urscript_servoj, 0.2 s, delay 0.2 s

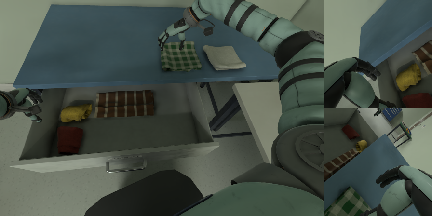R joints 69 68 -52 75 133 -76 -35, 599 -300 903, 7 -2 -100, 35 94 0, 65, tips 13 1 104, 18 78 106, 3 78 105. L joints 72 71 -68 126 69 -86 104, 499 197 874, 0 0 -100, -100 1 0, 58, tips 12 -4 104, 18 -75 106, 4 -75 105. Torso joints 193. Base. Head -24 50. Camera 159 -32 1295, 43 -26 -86, -40 -91 8
servoj([1.1983, 1.1918, -0.9093, 1.3159, 2.3162, -1.3225, -0.6149]) # right
rq_move(51) # right
set_thumb([0.013, 0.001, 0.104]) # right
set_index([0.018, 0.078, 0.106]) # right
set_middle([0.003, 0.078, 0.105]) # right
servoj([1.2560, 1.2390, -1.1836, 2.1990, 1.2123, -1.5011, 1.8175]) # left
rq_move(71) # left
set_thumb([0.012, -0.004, 0.104]) # left
set_index([0.018, -0.075, 0.106]) # left
set_middle([0.004, -0.075, 0.105]) # left
set_torso([0.193])
set_base([0.000, 0.000, 0.0000])
set_head([-0.4187, 0.8728])

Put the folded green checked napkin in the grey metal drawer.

servoj([1.2213, 1.1154, -0.8960, 1.1293, 2.3564, -1.4077, -0.7326]) # right
rq_move(27) # right
set_thumb([0.013, -0.003, 0.104]) # right
set_index([0.018, 0.082, 0.106]) # right
set_middle([0.003, 0.081, 0.105]) # right
set_thumb([0.012, -0.005, 0.104]) # left
set_middle([0.004, -0.075, 0.106]) # left
set_base([0.000, 0.000, 0.0002])
